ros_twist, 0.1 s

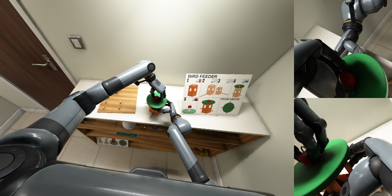R 548 -33 81, 37 84 -39, 92 -40 1, 65, tips 18 6 124, 27 88 125, 6 88 124, -16 82 121. L 560 -5 153, 1 0 -100, 33 94 0, 25, tips 17 -23 124, 25 -64 125, 6 -64 124, -14 -43 57. Head 7 52. Camera 123 10 693, 62 8 -78, 12 -99 0

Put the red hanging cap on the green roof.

right_twist: {linear: {x: 0.000, y: 0.000, z: 0.000}, angular: {x: 0.00, y: 0.00, z: 0.00}}
right_gripper: {position: 0.050}
right_thumb: {thumb_x: 0.000, thumb_y: 0.000, thumb_z: 0.000}
right_index: {index_x: 0.000, index_y: 0.000, index_z: 0.000}
right_middle: {middle_x: 0.000, middle_y: 0.000, middle_z: 0.000}
right_ring: {ring_x: 0.000, ring_y: 0.000, ring_z: 0.000}
left_twist: {linear: {x: 0.000, y: 0.000, z: 0.000}, angular: {x: 0.07, y: -0.01, z: -1.60}}
left_gripper: {position: 0.010}
left_thumb: {thumb_x: 0.000, thumb_y: 0.000, thumb_z: 0.000}
left_index: {index_x: 0.000, index_y: 0.000, index_z: 0.000}
left_middle: {middle_x: 0.000, middle_y: 0.000, middle_z: 0.000}
left_ring: {ring_x: 0.000, ring_y: 0.000, ring_z: 0.000}
head: {pan: 0.00, tilt: 0.00}
